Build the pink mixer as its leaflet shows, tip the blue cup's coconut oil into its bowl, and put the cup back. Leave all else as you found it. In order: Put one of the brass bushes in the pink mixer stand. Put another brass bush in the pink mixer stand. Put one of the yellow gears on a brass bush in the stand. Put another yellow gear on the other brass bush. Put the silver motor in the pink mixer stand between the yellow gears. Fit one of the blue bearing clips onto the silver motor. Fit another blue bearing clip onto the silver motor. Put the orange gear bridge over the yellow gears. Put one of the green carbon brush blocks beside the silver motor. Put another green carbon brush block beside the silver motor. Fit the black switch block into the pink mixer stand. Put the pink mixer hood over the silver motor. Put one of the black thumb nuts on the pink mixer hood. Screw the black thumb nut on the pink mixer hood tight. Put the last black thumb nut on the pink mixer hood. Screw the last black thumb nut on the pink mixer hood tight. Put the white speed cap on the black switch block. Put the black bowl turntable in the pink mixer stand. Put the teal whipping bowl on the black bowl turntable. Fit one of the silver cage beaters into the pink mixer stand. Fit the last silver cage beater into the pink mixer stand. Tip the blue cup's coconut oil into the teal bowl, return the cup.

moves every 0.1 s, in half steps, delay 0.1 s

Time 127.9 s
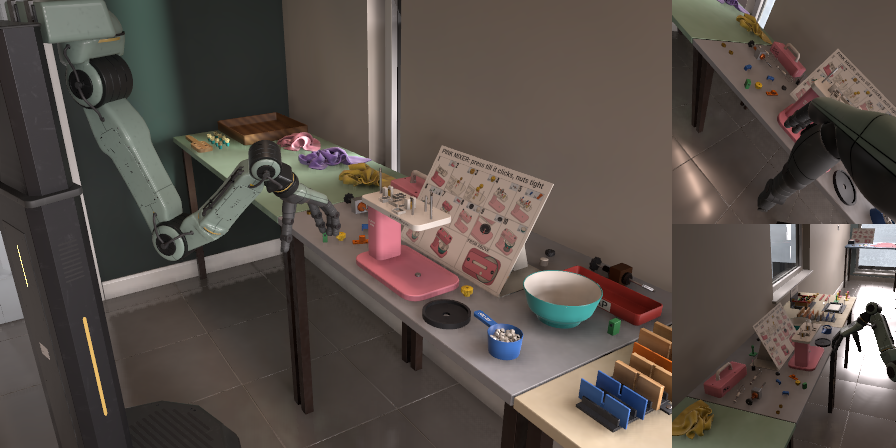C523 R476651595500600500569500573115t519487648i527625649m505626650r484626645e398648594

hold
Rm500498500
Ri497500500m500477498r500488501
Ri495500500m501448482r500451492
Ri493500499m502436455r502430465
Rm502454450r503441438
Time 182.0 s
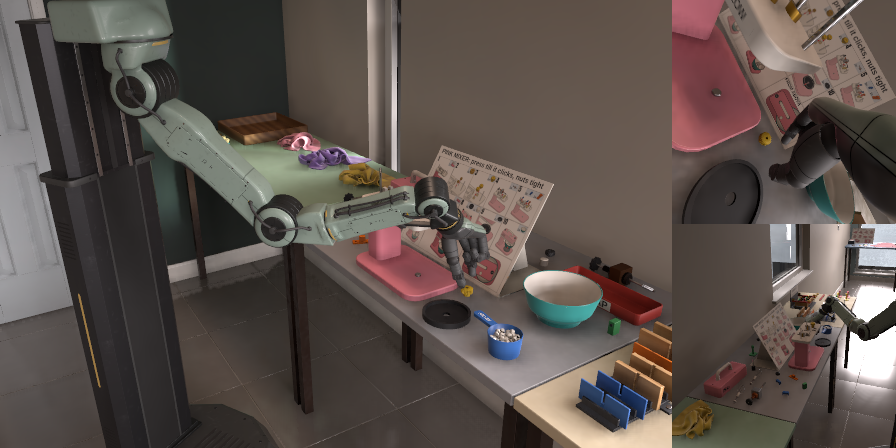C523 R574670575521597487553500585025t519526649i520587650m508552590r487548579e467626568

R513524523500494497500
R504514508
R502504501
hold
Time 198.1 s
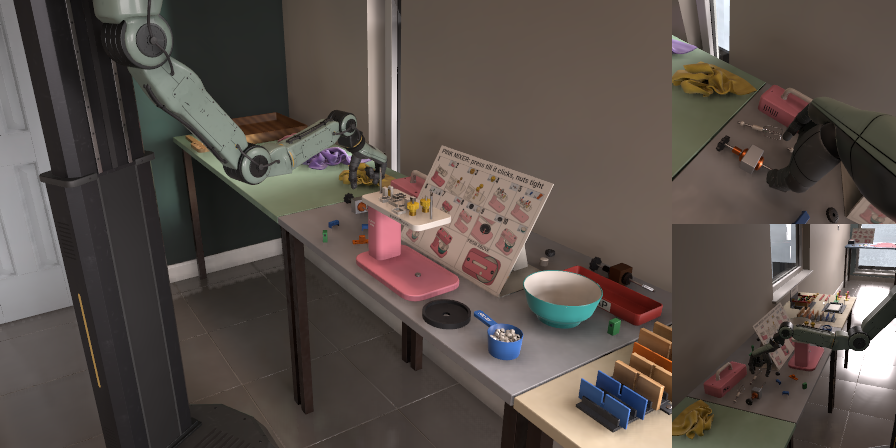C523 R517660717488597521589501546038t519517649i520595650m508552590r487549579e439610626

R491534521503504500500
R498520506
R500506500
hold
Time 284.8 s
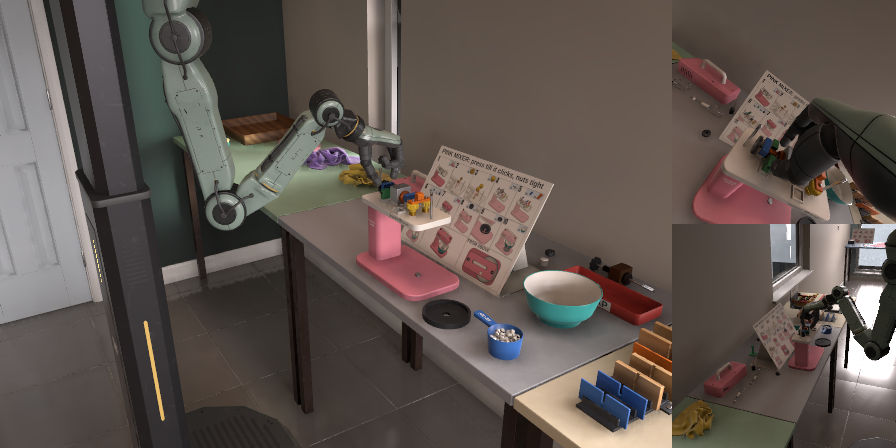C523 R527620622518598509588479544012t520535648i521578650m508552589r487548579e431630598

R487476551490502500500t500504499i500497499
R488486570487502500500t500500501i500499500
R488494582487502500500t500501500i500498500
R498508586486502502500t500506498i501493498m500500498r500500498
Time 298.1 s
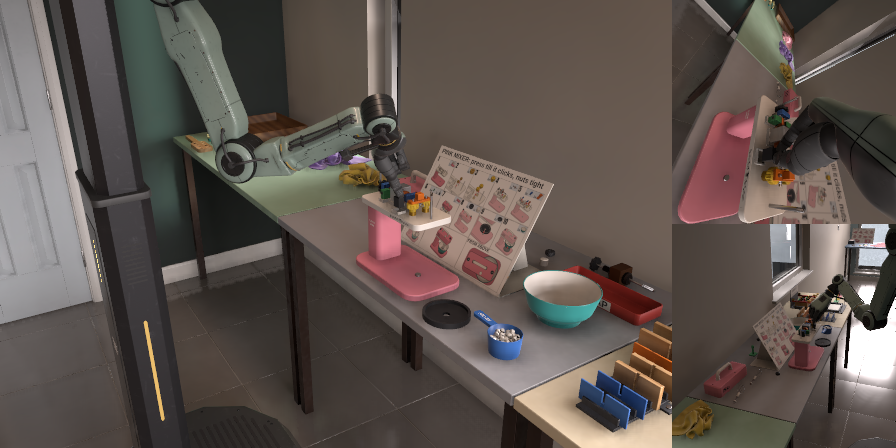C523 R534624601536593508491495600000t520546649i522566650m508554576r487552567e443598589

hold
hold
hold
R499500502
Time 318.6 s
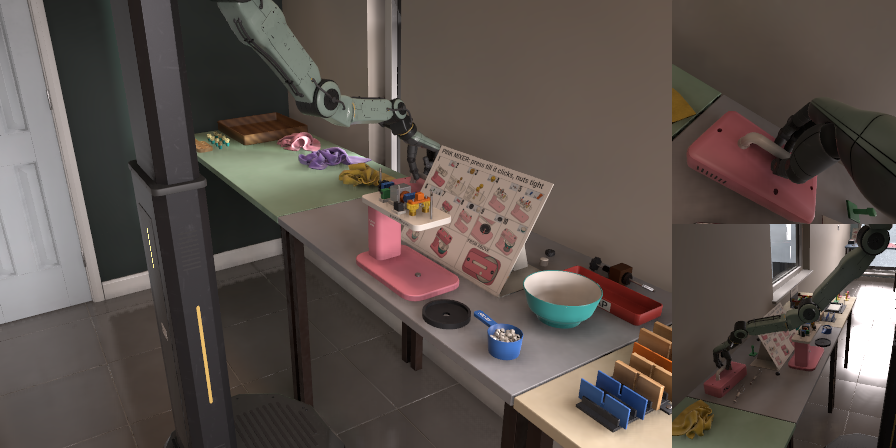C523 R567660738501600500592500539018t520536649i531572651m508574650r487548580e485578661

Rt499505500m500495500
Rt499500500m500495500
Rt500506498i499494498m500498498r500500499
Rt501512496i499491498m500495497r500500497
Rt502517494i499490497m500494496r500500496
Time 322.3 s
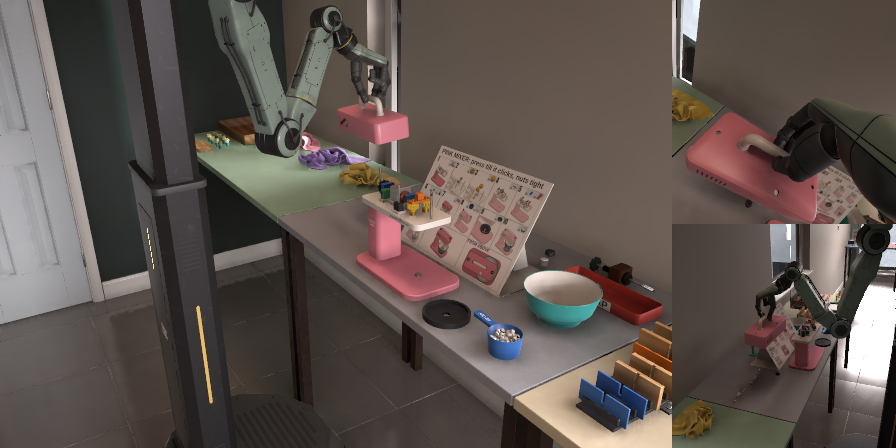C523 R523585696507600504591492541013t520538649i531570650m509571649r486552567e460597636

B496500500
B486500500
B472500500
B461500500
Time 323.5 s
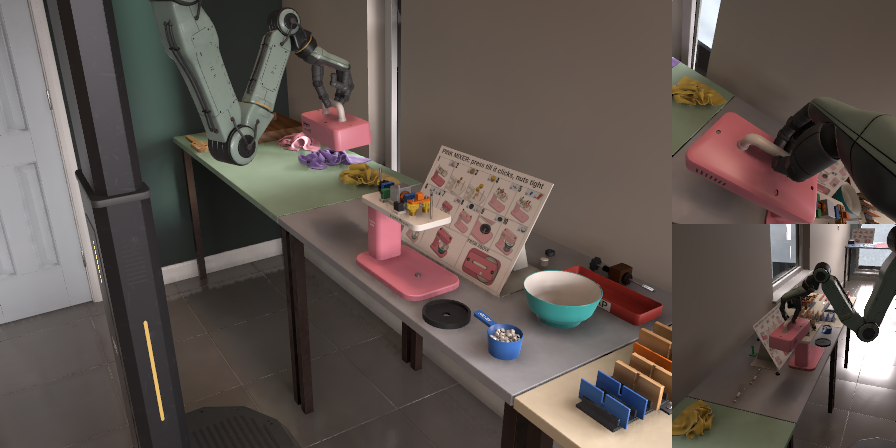C523 R496585681507600504591492540013t521538649i531570650m508571650r486552567e434597621

B501500480
B500500474
R498496496 B500500468
R501498498 B500500462
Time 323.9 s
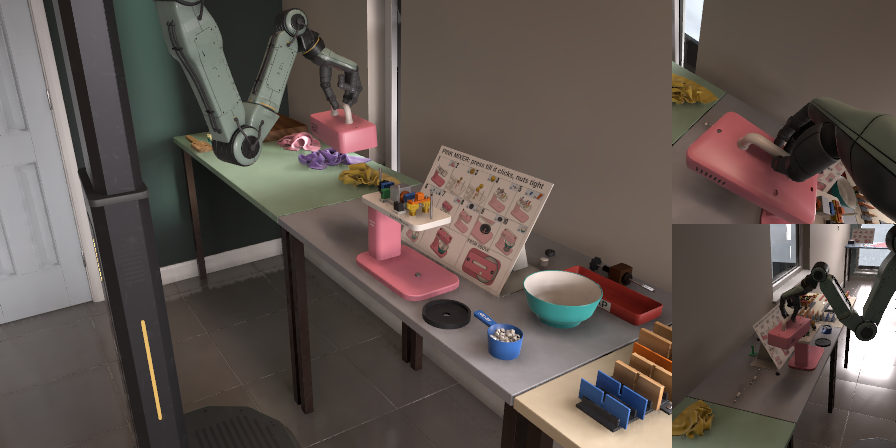C523 R503585674507600503594492534013t521538649i531570650m508571650r486552567e436597618

B500500456
B500500452
R500498497 B500500448
B500500443
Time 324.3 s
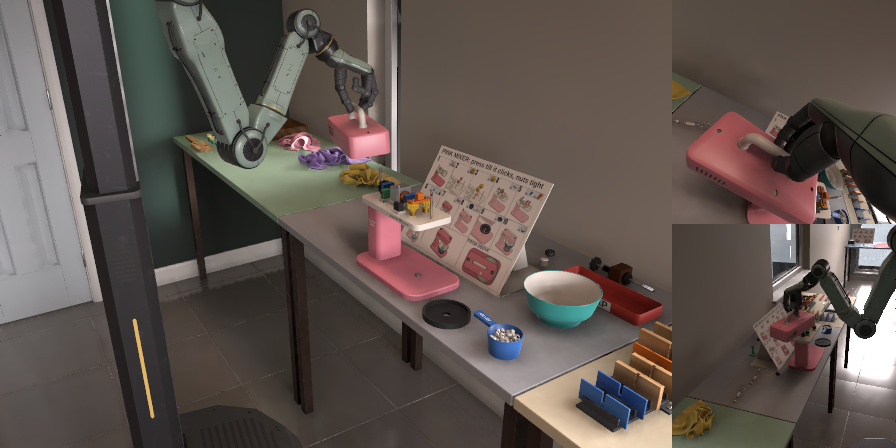C523 R514585659507600502598492521013t521538649i531570650m508571650r486552567e440597612

B500500440
B500500438
B500500435
B500500434
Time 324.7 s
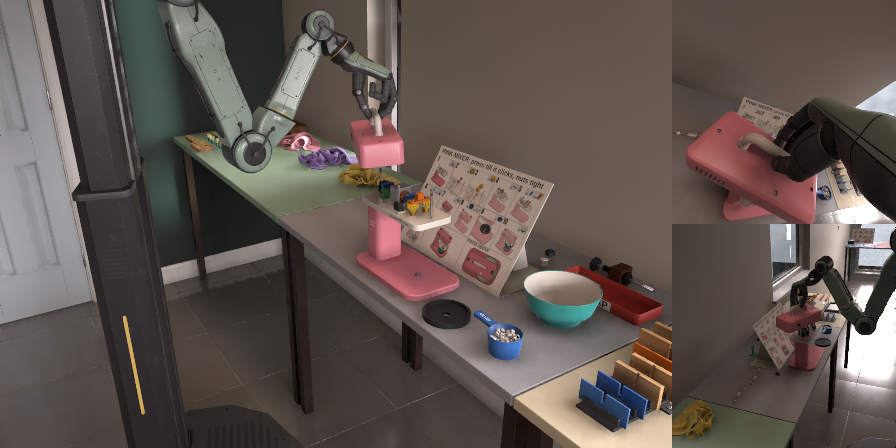C523 R525585635508600501600492502013t521538649i531570650m508571650r486552567e444597603

B500500433
B500500433
B500500433
B500500435
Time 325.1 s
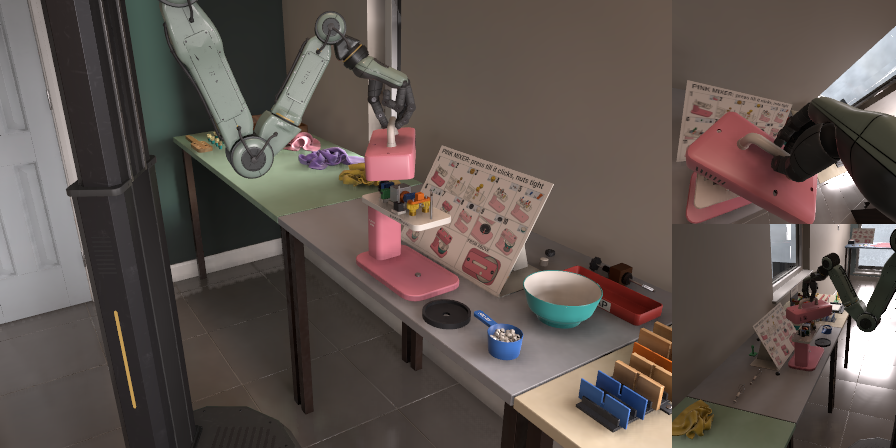C523 R532585607508600499598492481013t521538649i531570650m508571650r486552567e446597593

B500500437
B500500439
B500500442
B500500446
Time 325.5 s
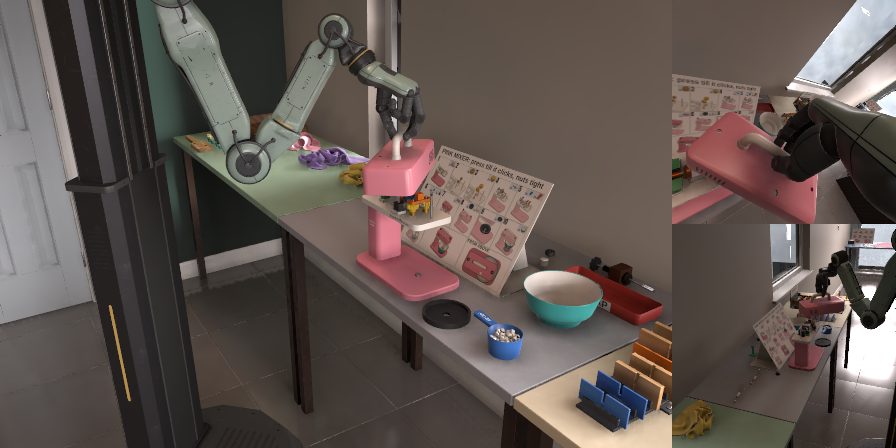C523 R534585581508600498592492463013t521538649i531570650m508571650r486552567e446597583

B500500451
B500500455
B500500460
B500500466
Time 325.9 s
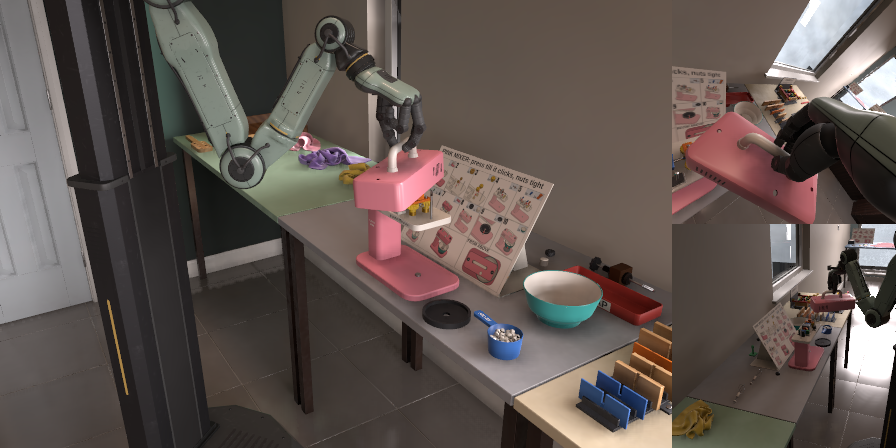C523 R531585560507600497586492449013t521538649i531570650m508571650r486552567e445597577

B500500472
R500500503 B500500478
B500500485
R500498503t502516496 B500500492
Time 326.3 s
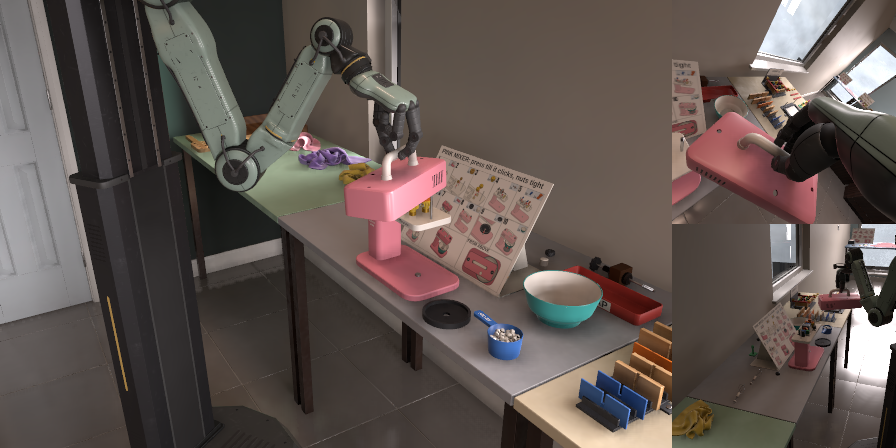C523 R529585550507600496581492442013t521538649i531570650m508571650r486552567e444597573

hold
hold
hold
R506502518500490500500
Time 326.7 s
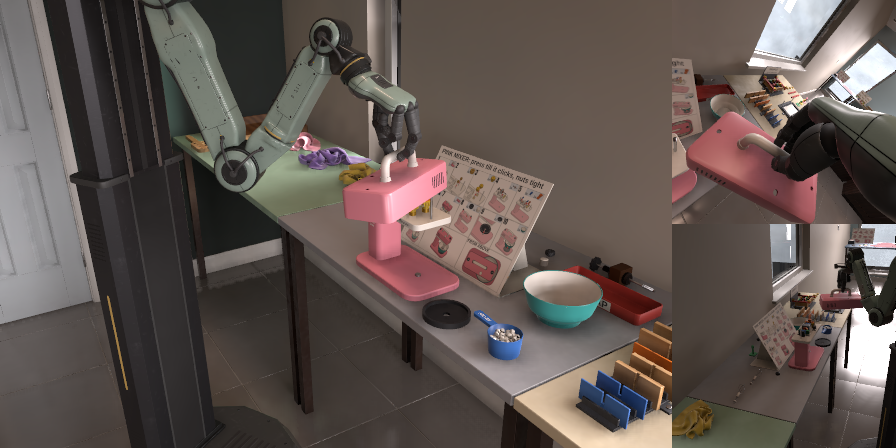C523 R528585549507600496581492442013t520538649i531570650m508571650r486552567e444597573

R516504538498478499500
R520506559497468498500
R520506575497460495500
R518504586498456496500
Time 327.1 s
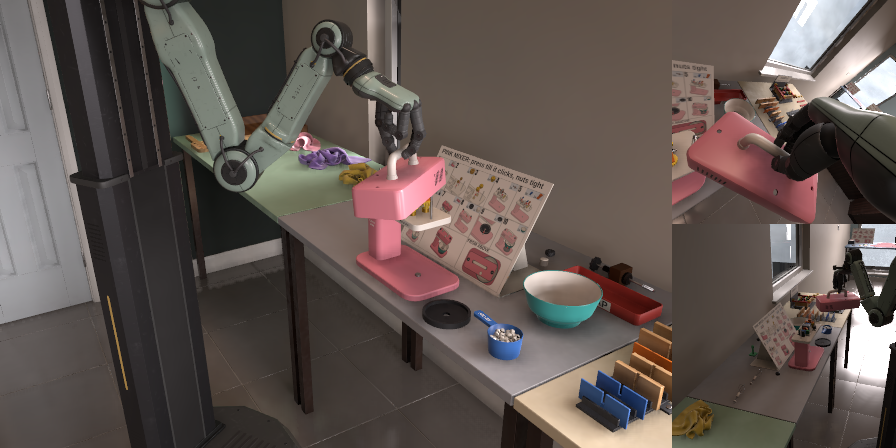C523 R532586559509600496590490458013t520538649i531570650m508571650r486552567e442598575

R516500595500452500500
R517494598501450506500
R517492598501450508500
R517494598501452508500
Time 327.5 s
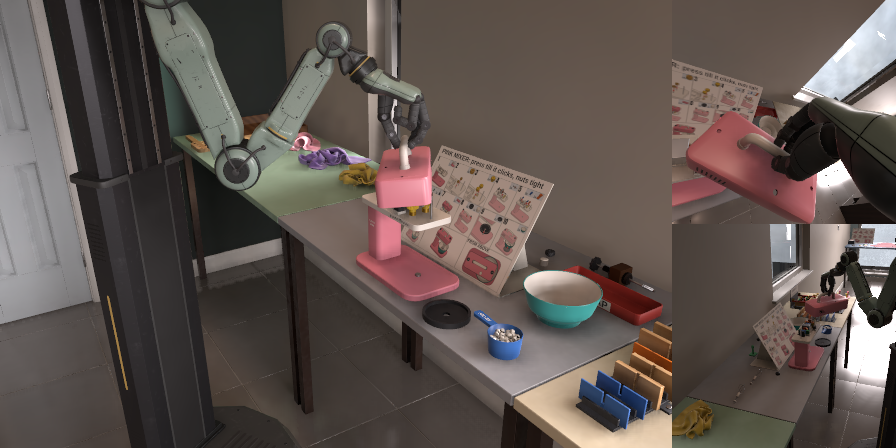C523 R535586580508600498599492494013t520538649i531570650m508571650r486552567e447597578

R515498596502452507500
R514498595502452504500
R513500590502456504500
R510506574502464504500
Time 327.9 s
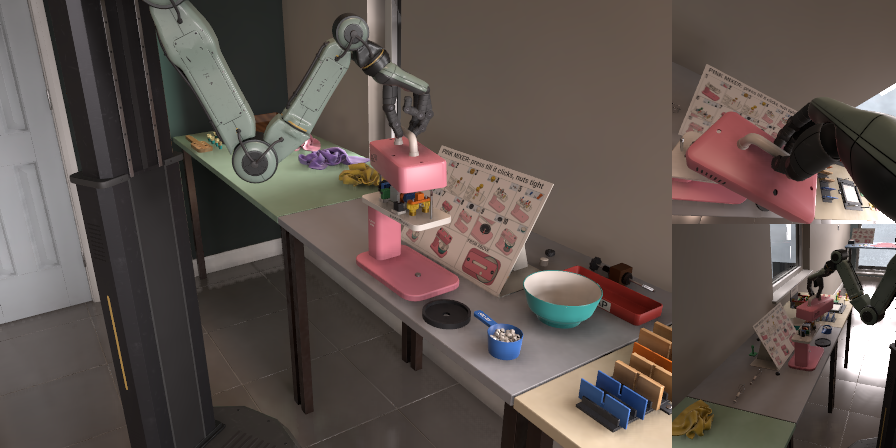C523 R539586602504600499595497530013t520538649i531570650m508571650r486552567e454594583

R509512556502472504500
R505520535502482504500
R502524517502490501500
R498516506
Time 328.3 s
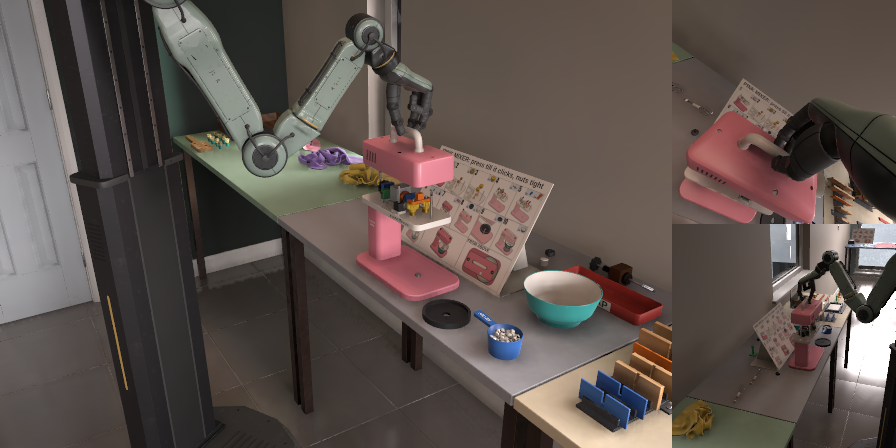C523 R540590613500600500588500547013t520538649i531570650m508571650r486552567e455593584

hold
R500498500
hold
hold
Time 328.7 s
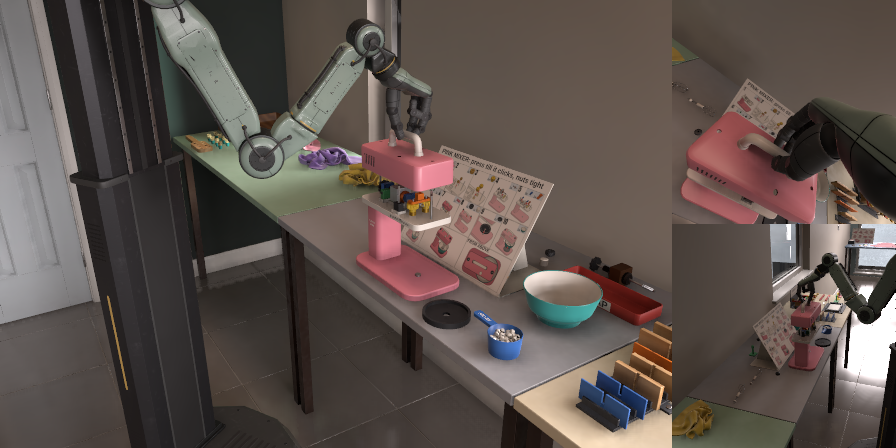C523 R540591613501600500588499548013t520538649i531570650m508571650r486552567e454594584

hold
R498500499502498501500
R498504496
R498508496
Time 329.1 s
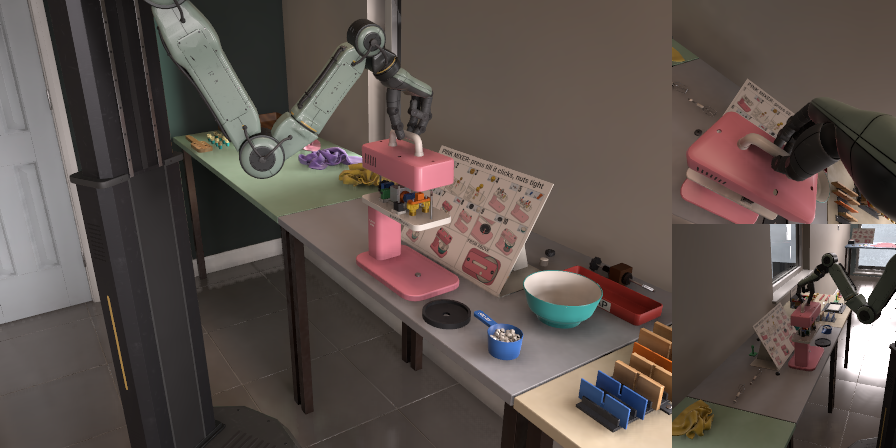C523 R540592613500600501588499548013t520538649i531570650m508571650r486552567e454594584

R498510499
R498510499
R500508500
R500508500
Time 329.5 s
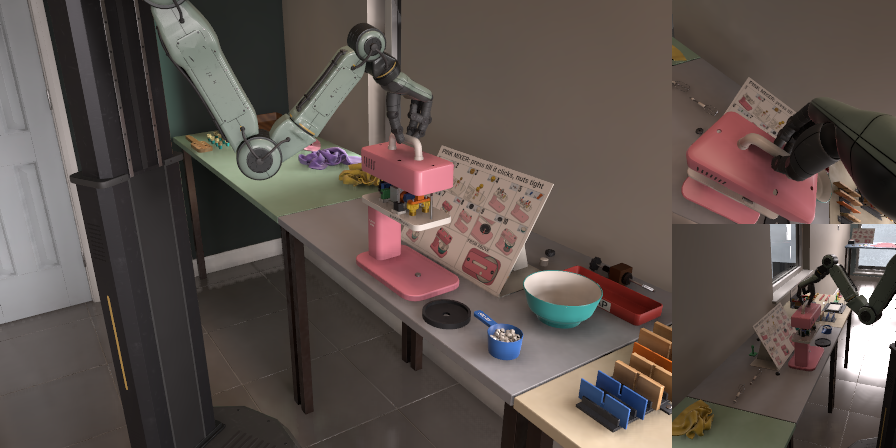C523 R540594613500600501588499548013t520538649i531570650m508571650r486552567e453594583

R500510500
R500510500
R497510500
R497510500
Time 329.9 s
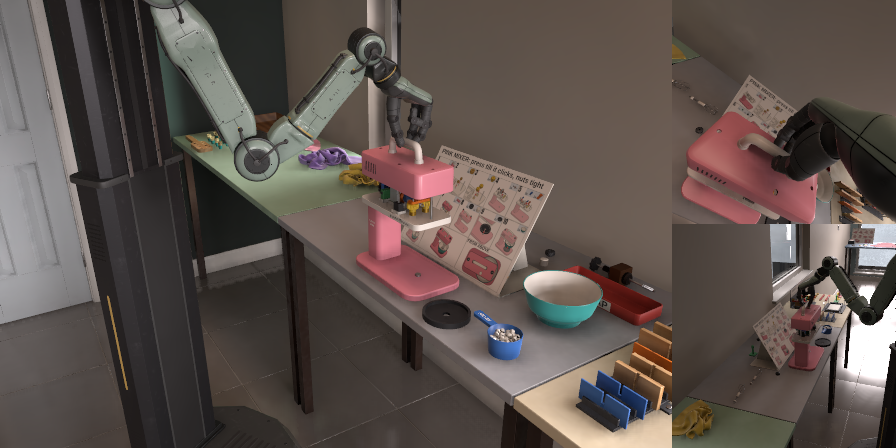C523 R540596613500600501588499548013t520538649i531570650m508571650r486552567e451595583

R500510500
R500510500
R500510500
R500508500
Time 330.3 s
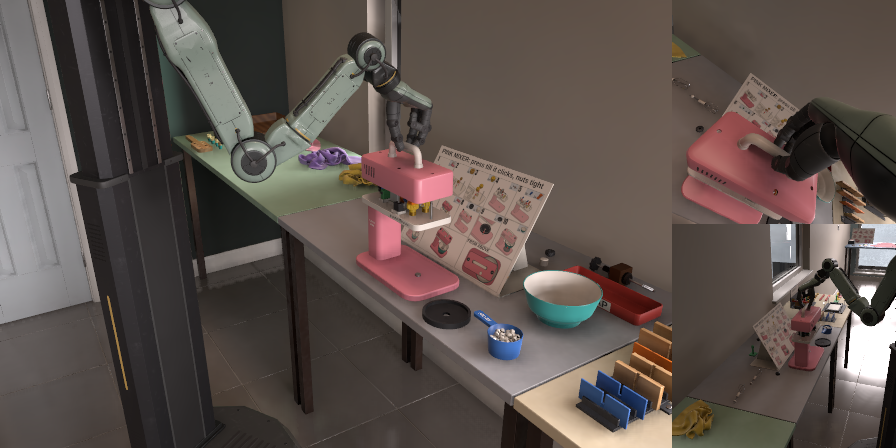C523 R540599613500600501588500548013t520538649i531570650m508571650r486552567e449596583

R500508500
R500510500
R498510499
R497510500
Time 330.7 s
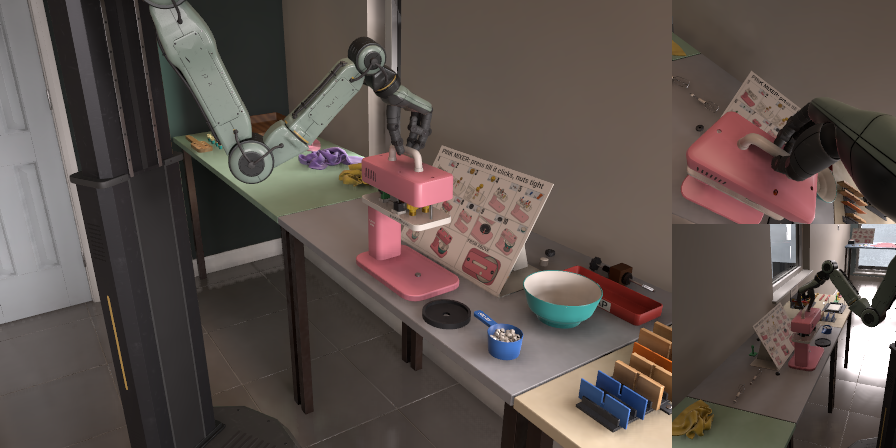C523 R540601613500600501588499548013t520538649i531570650m508571650r486552567e448596583

R499510502
R500510500
R500508500
R500508500
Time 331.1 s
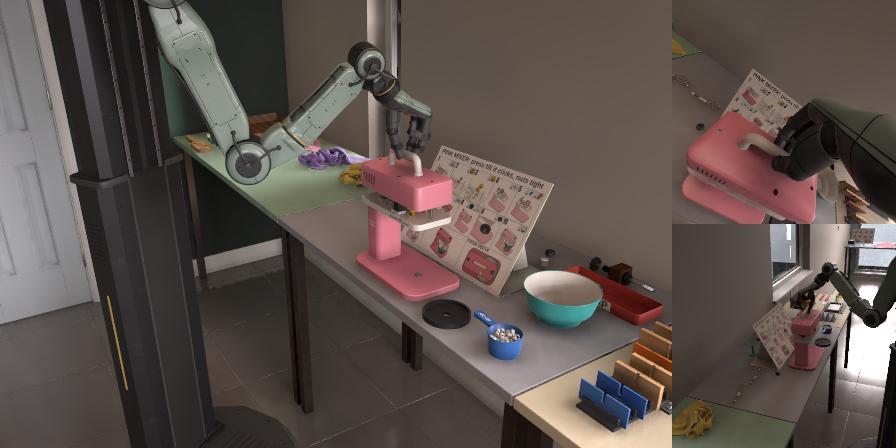C523 R540604613500600501588500548013t520538649i531570650m508571650r486552567e446597583

R500510500
R500510500
R500506500
R498502499
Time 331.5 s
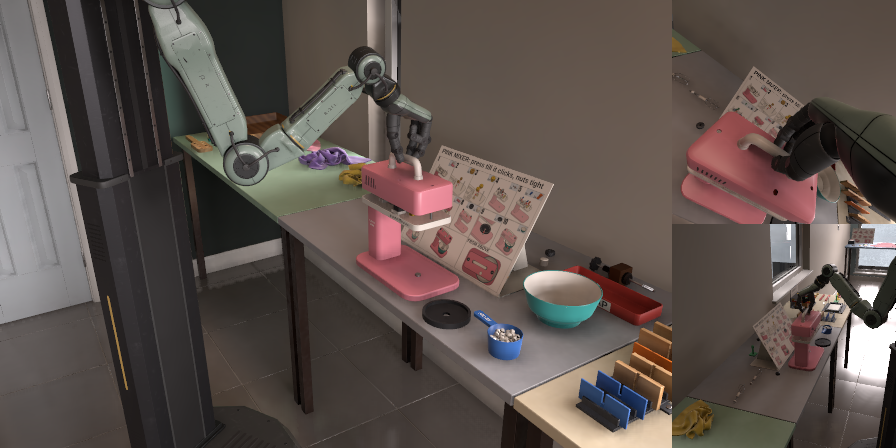C523 R540606613500600501588499548013t520538649i531570650m508571650r486552567e445597582

R498502499
hold
hold
hold
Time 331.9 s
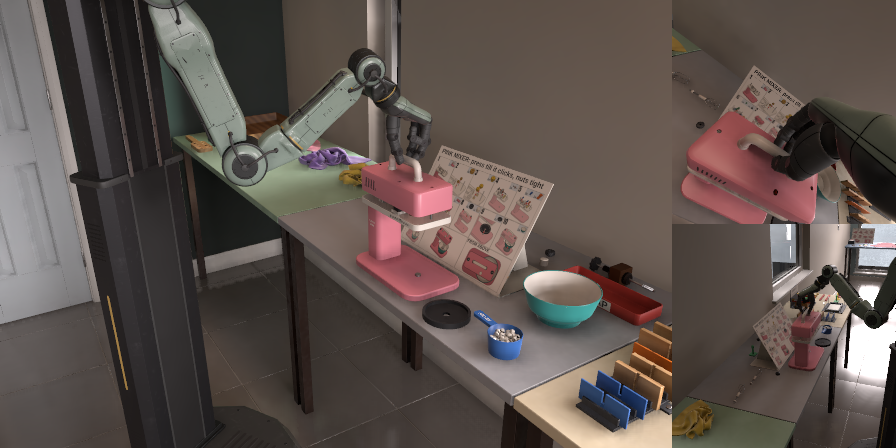C523 R540607613500600501588499548013t520538649i531570650m508571650r486552567e445597582

hold
hold
R499496502
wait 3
R500500500
R501502498
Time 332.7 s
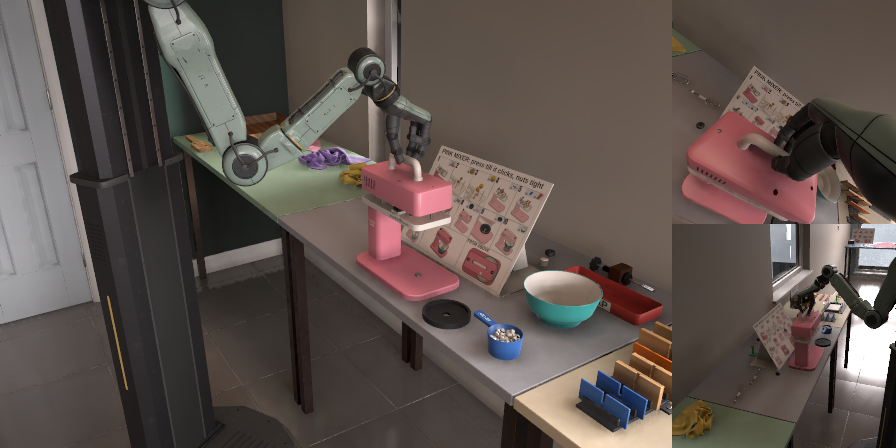C523 R540606613500600501588499548013t520538649i531570650m508571650r486552567e445597582

hold
R498502499
R498504499
R500506500
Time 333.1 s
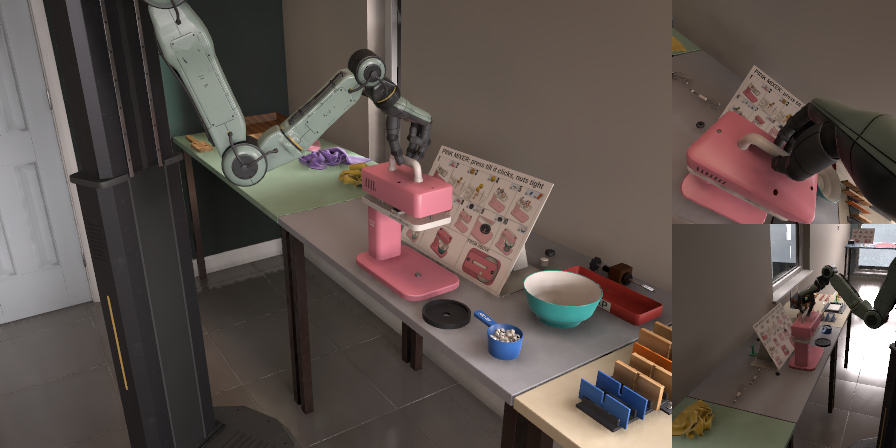C523 R540607613500600501588500548013t520538649i531570650m508571650r486552567e445597582

R500504500
R500504500
R500504500
R500508500500500503500
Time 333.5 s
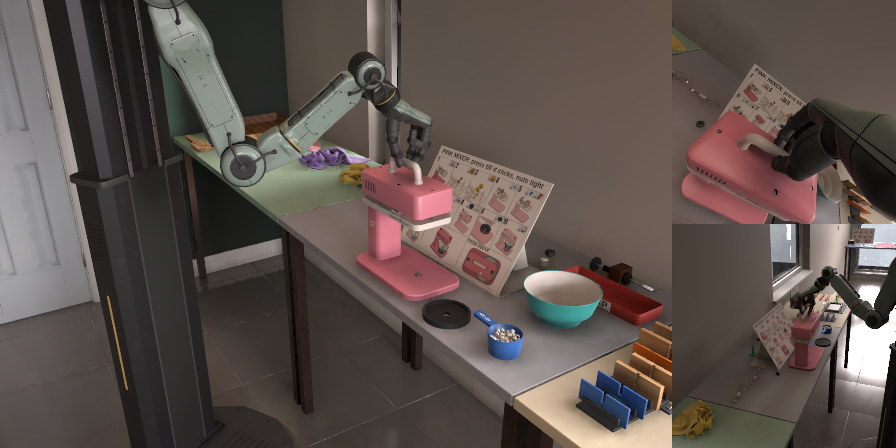C523 R540609613500600501588499548013t520538649i531570650m508571650r486552567e444597582

R500510500
R502508501499500502500
R502508501
R499506502
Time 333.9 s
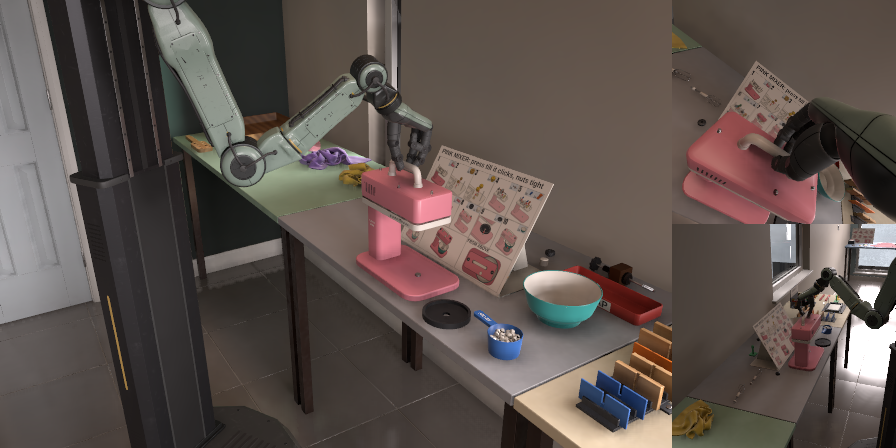C523 R540611613498600500588501548013t520538649i531570650m508571650r486552567e444597582

R497504500
R498504499
hold
hold
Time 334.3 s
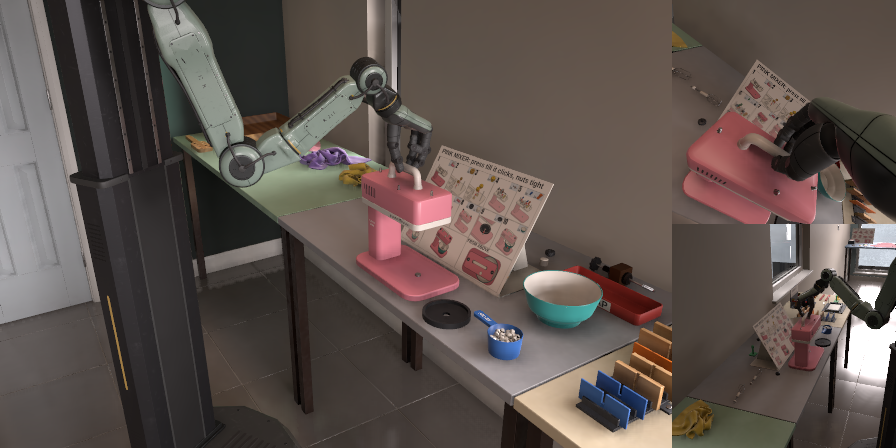C523 R540612613499600500588501548013t520538649i531570650m508571650r486552567e443598582

R500498500
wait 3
R500500500t501510497i499494498m500497499
Rt500502500i500499500m500499500
Rt500499500i500501500m500501500
hold
Rt500499500i500501500m500501500
Ri500501500m500501500
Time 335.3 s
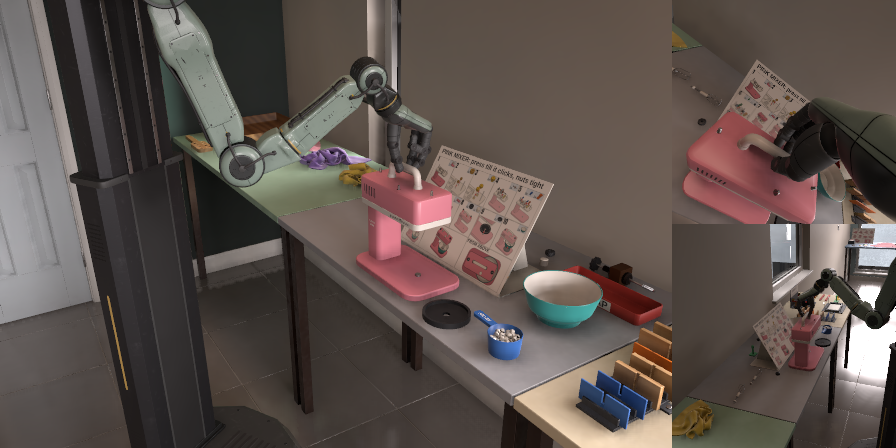C523 R540612613499600500588501548018t520536649i531572651m508572650r486552567e443598582

Rt500496500i500504500m500504500
Rt500493499i500509499m500508499r500498505
Rt500492500i500511500m500510500r501497508
Rt500493500i500510500m500510500r501498509
Rt500496500r500499507
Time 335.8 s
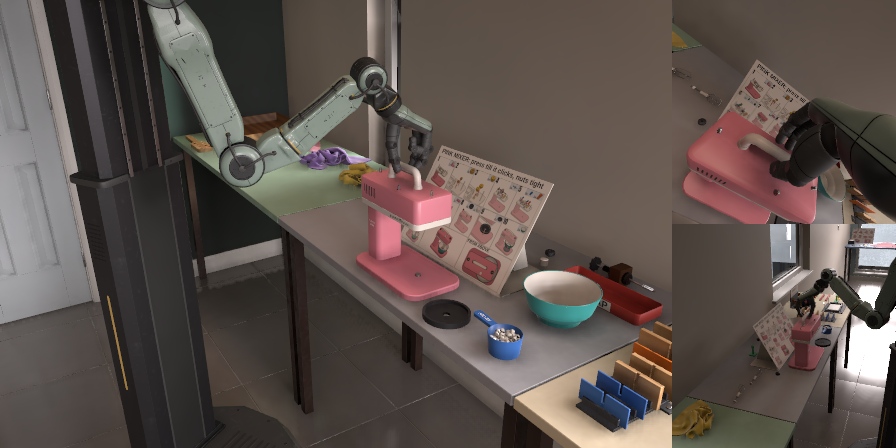C523 R540612613498600500588501548036t520528649i531583650m508583650r487549575e443598582

hold
Rr500500503
hold
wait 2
R500488500
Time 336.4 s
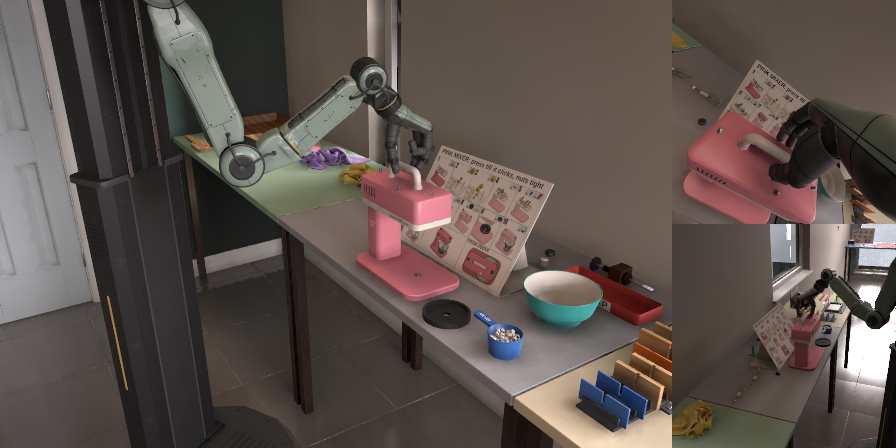C523 R540612613498600500588501548041t520526649i531586650m508586650r487549580e443598582

R500476500
R500472500
R500472500
R500482500
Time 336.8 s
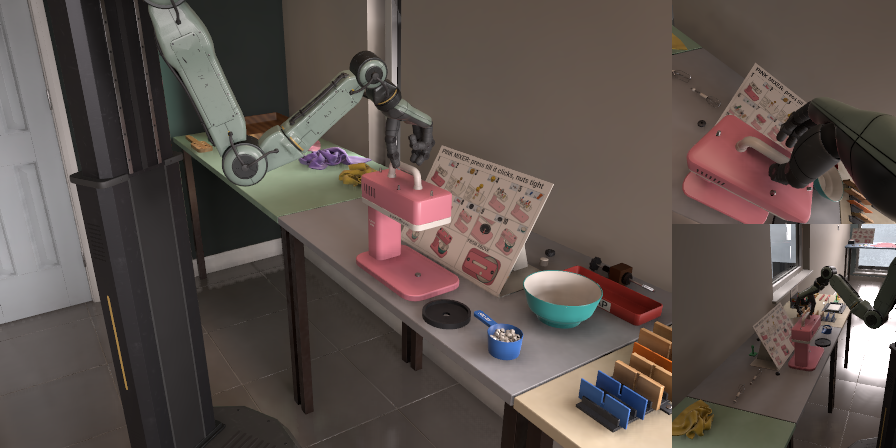C523 R540607613499600500588501548041t520526649i531586650m508586650r487549580e446597583

hold
hold
hold
Rt500496501i499506501m499495498
Rt499484502i496519502m498480485
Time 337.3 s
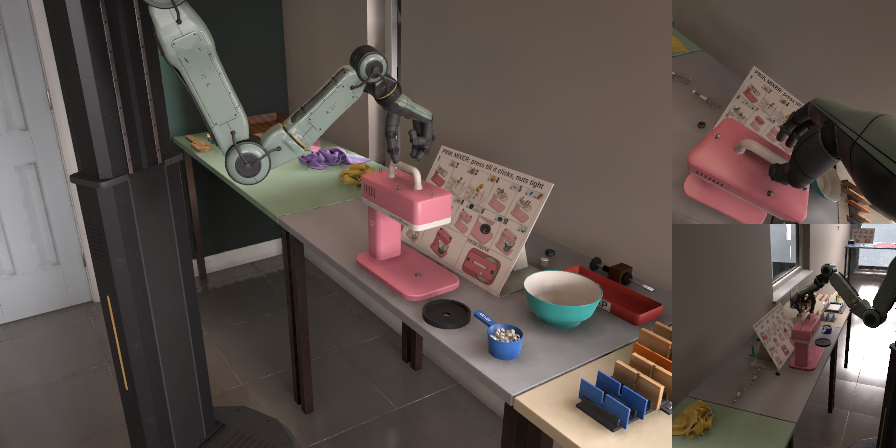C523 R540606613499600500588501548042t520525649i531587650m508585649r487549580e447597583

Rt500471501i494528501m499469463
Rt500469498i494531497m500473453
Rt501477496i493521496m501488463
Rt500488497i494510497m501498478
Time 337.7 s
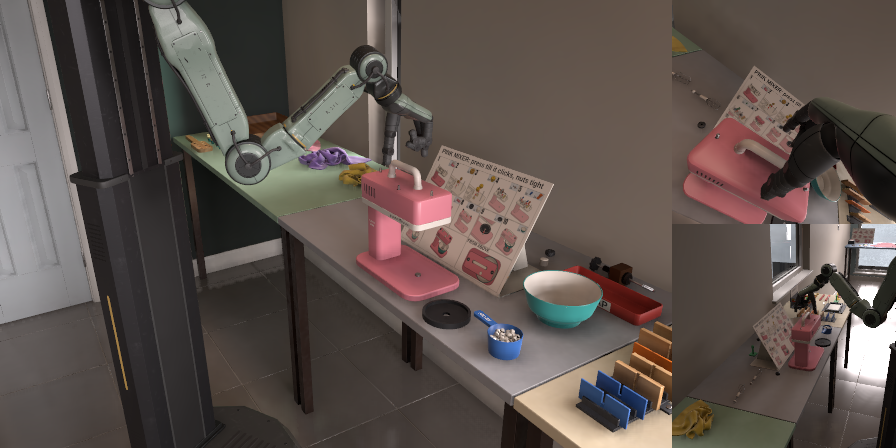C523 R540606613499600500588501548076t520492649i524622649m507552600r487549580e447597583

Rm501500490
Rm500500495
Rm500500498
hold
R500502503t500502501i500493502
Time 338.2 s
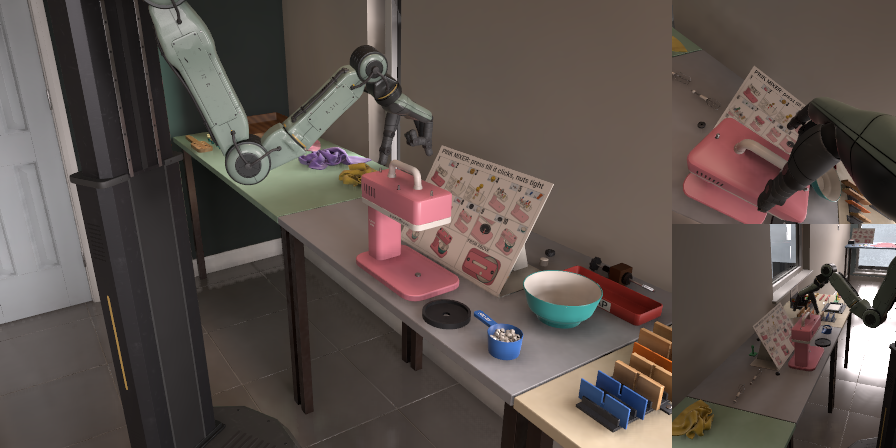C523 R540606613499600500588501548083t519487647i520625648m508552590r487549580e447597583

R503510515500504503500t500505501i500490501
R504520534501506506500t500508501i500488501
R500520554502508507500t500510501i500489500
R492518571501508508500t500510500i500490500
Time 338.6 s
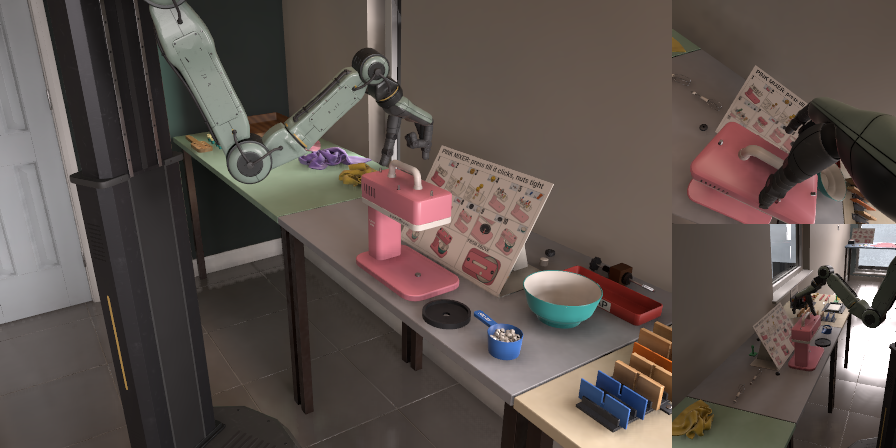C523 R540609620495600501589504545069t519494648i520611650m508552590r487549580e447596585

R486516578499508507500t500507500i500490500
R483516579499508507500t500504499i500490500
R485520577499508507500t500503498i500489500
R487526574499508504500t500507500i500489500
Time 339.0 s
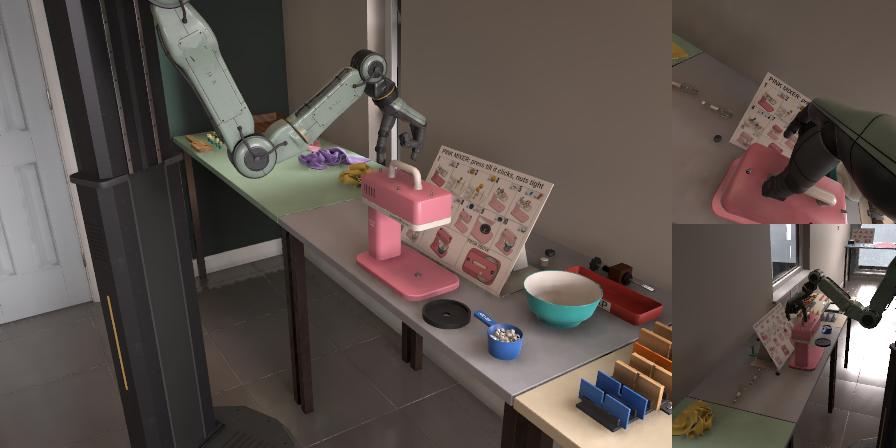C523 R537613638488599501592510539053t519503649i520597650m508552590r487549580e448595592

R492538571498508499500t500509500i500489500
R493548566498506496500t500510500i500489500
R494558556500504497500t500511500i500495500
R494566546498504496500t500511500i500495500
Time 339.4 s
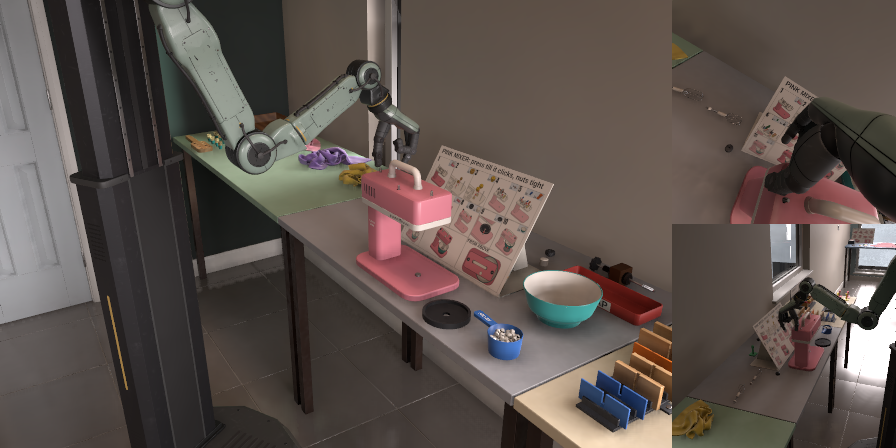C523 R535624652489599500593511534035t519514649i520585650m508552590r487549580e446595597

R496572537499502494500t500511500i500497500
R498574532501500493500t500511500
R499576527501500493500t500500499i500498500
R499578527501500493500t501504499i501493499m500500498r500500499
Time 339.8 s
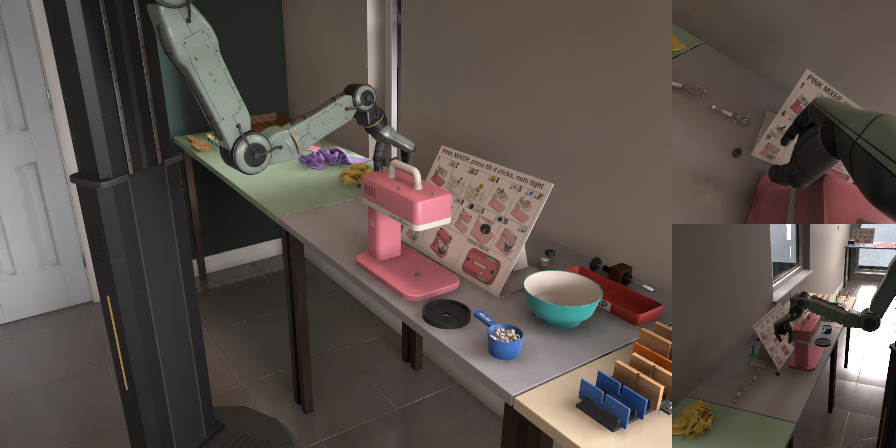C523 R535640660493600498594508533023t519526649i520582650m508552590r487549580e443596598

R500578526502500491500t500502500i500499500m500500499r500499500
R500578526502500491500t500504500m500500501
R501580524502502494500t499504500m500500501r500500501
R503578522502500494500t500503499i500497499r500501500
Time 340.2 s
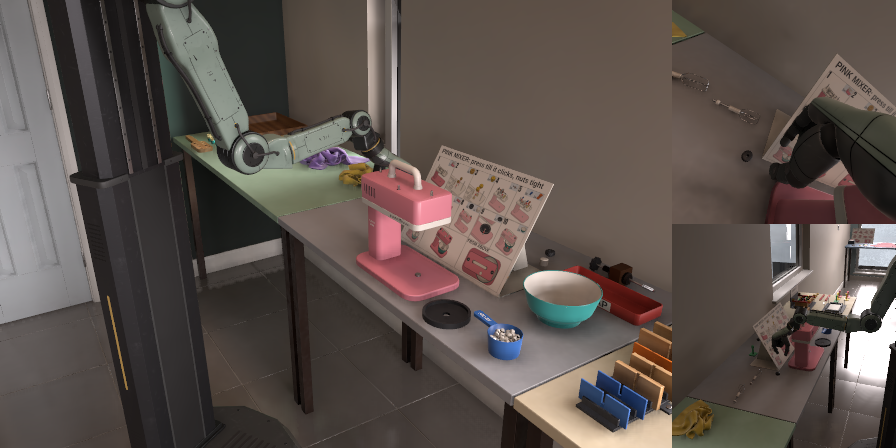C523 R535658666497600499594503533019t519529648i520581650m508552590r487548580e442596599

R501574518502500494500t501508499i501491498m500500497r500501497
R499568517t500501500i499501500m500501500r500500499
R497552513502500497500t500499501i499504501m500500501r500500501
R498536506
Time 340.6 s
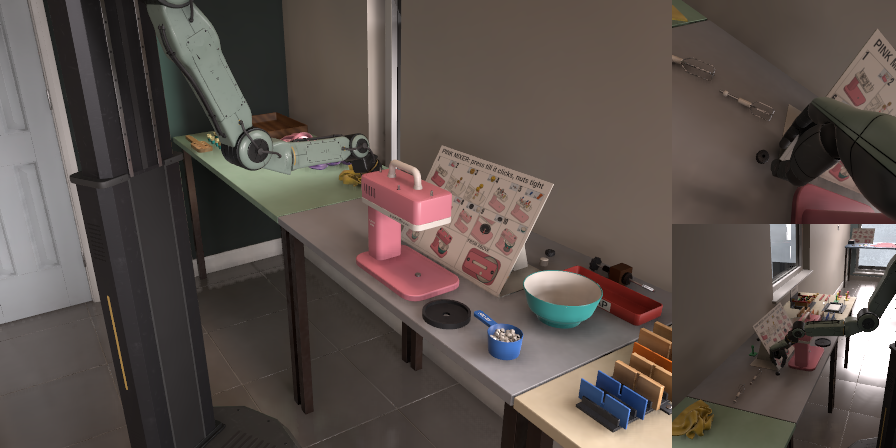C523 R535672670499600499594501533015t520532648i520580650m508553589r487549579e444594603

R499518502r500500501
R501504498i500501500
R501500498
hold
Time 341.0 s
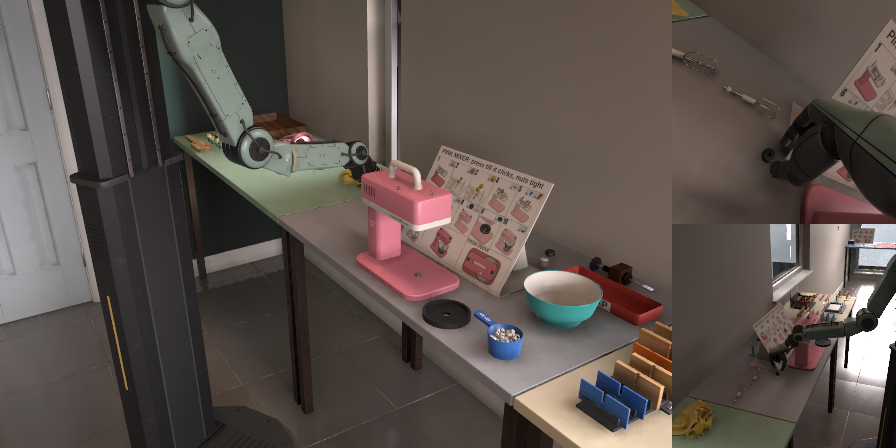C523 R535675671500600500594500533017t519531649i520581650m508552590r487549580e445594603

R502502501
R498514509
R496526515
R495532509
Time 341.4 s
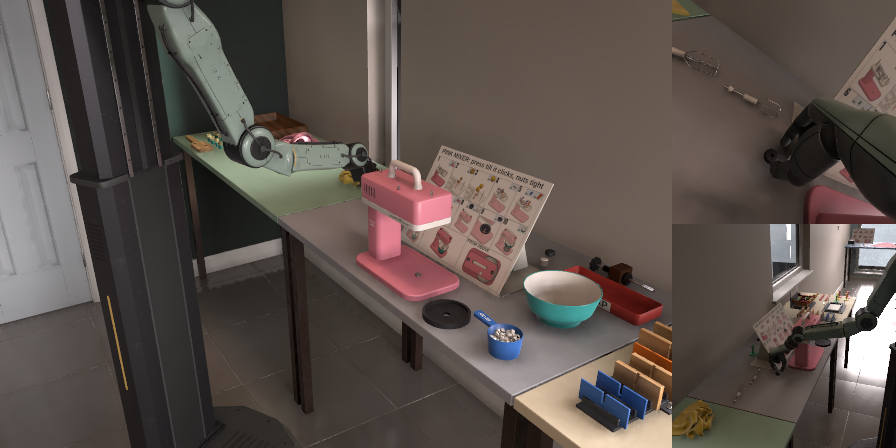C523 R535678672500600500594500533018t519531649i520581650m508552590r487549580e446593605

R498530503
R499516502
hold
R498500499
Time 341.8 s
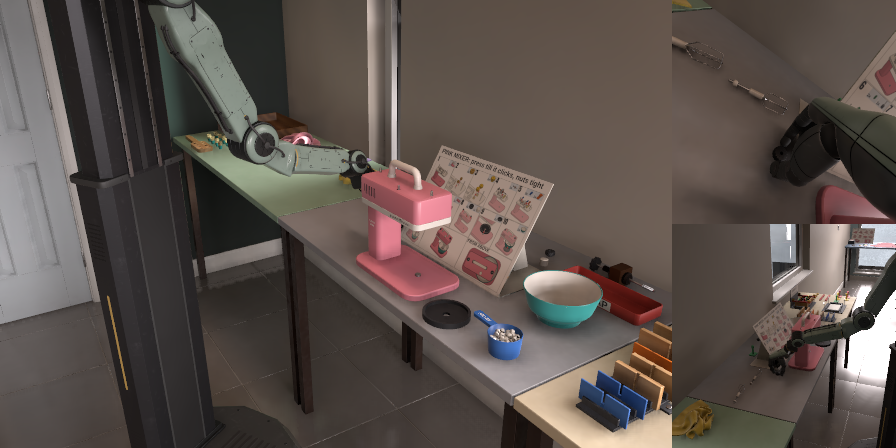C523 R534682673500600500594500533018t519531649i520581650m508552590r487549580e447592606

Rt500502500i500498500
Rt500505500i500495500
Rt500505500
Rt500505500i501495500
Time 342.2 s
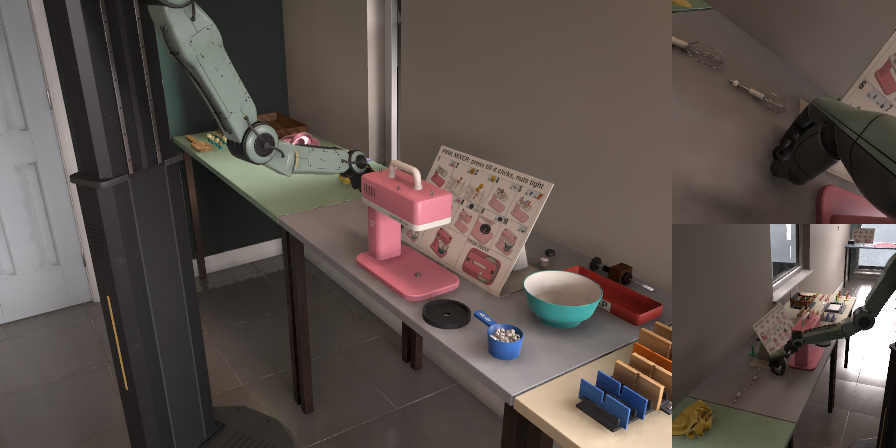C523 R534682673500600500594500533012t520534649i520578650m508552590r487549580e447592606

Rt500504500i501495500
Rt500502499i500497499
Rt500505498i500494498m500500498r500500498
Rt501509497i501490497m500499496r500500496
Rt501510497
